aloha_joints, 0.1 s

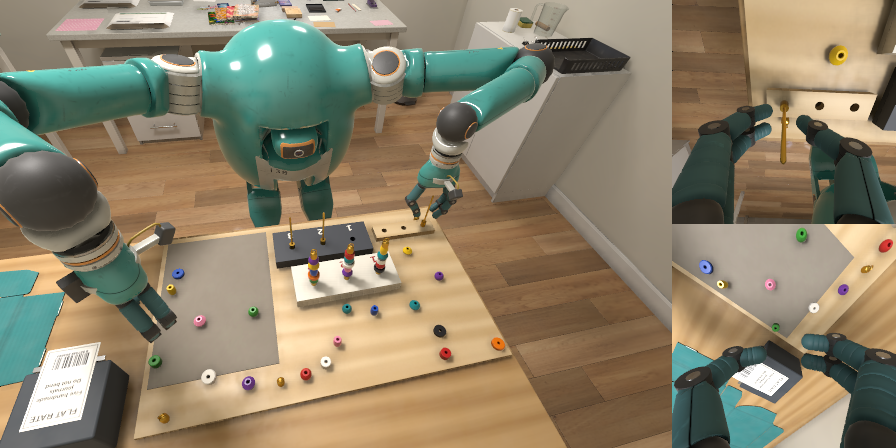R joints 121 75 -79 87 105 -96 2, 560 -282 173, 0 0 -100, 79 61 0, 34, tips 0 -26 129, 12 25 131, -12 25 131. L joints 88 97 -55 138 -82 85 -27, 358 277 69, 0 1 -100, -4 -100 -1, 26, tips 0 22 145, 12 -21 147, -12 -22 146. Torso joints 379. Base. Camera 840 -95 622, -65 20 -74, 24 97 5
[1.528, 1.687, -0.960, 2.414, -1.427, 1.484, -0.472, 0.21, 0.000, 0.022, 0.145, 0.012, -0.021, 0.147, -0.012, -0.022, 0.146, 2.117, 1.313, -1.377, 1.520, 1.825, -1.676, 0.032, 0.27, 0.000, -0.026, 0.129, 0.012, 0.025, 0.131, -0.012, 0.025, 0.131, 0.379, 0.000, 0.000, 0.000]

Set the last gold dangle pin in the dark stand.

[1.490, 1.674, -1.005, 2.423, -1.502, 1.434, -0.460, 0.14, 0.000, 0.017, 0.145, 0.012, -0.015, 0.147, -0.012, -0.017, 0.146, 2.115, 1.312, -1.378, 1.520, 1.825, -1.675, 0.032, 0.27, 0.000, -0.026, 0.129, 0.012, 0.025, 0.131, -0.012, 0.025, 0.131, 0.380, 0.000, 0.000, 0.000]
